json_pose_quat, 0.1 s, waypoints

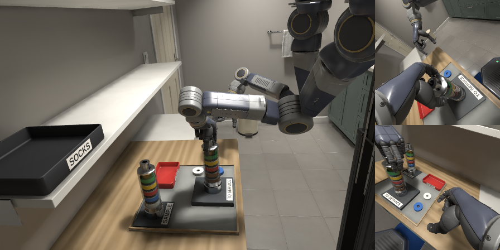R 376 -267 180, -9 41 -91, 98 21 0, 44, tips 15 7 125, 16 87 126, 6 44 74, -10 40 66, -21 39 60. L 426 -27 208, 0 0 -100, 16 99 0, 56, tips 15 -11 124, 24 -83 126, 6 -82 125, -10 -40 66, -21 -40 59. Base. Camera 346 735 632, 18 -90 -40, -98 -15 -10
{"right": {"position": [0.376, -0.267, 0.180], "rotation": [0.168, -0.614, -0.759, -0.135], "gripper": 0.044, "thumb": [0.015, 0.007, 0.125], "index": [0.016, 0.087, 0.126], "middle": [0.006, 0.044, 0.074], "ring": [-0.010, 0.040, 0.066], "little": [-0.021, 0.039, 0.060]}, "left": {"position": [0.426, -0.027, 0.208], "rotation": [0.002, 0.082, 0.997, -0.001], "gripper": 0.056, "thumb": [0.015, -0.011, 0.124], "index": [0.024, -0.083, 0.126], "middle": [0.006, -0.082, 0.125], "ring": [-0.010, -0.040, 0.066], "little": [-0.021, -0.040, 0.059]}, "base": [0.000, 0.000, 0.000]}

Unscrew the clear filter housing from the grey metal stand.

{"right": {"position": [0.375, -0.267, 0.180], "middle": [0.007, 0.044, 0.074], "ring": [-0.010, 0.040, 0.065], "little": [-0.021, 0.039, 0.059]}, "left": {"position": [0.424, -0.027, 0.208], "rotation": [0.000, 0.035, 0.999, -0.001], "gripper": 0.037, "thumb": [0.018, -0.053, 0.113], "index": [0.022, -0.062, 0.123], "middle": [0.006, -0.062, 0.120], "ring": [-0.010, -0.040, 0.063], "little": [-0.021, -0.040, 0.056]}}
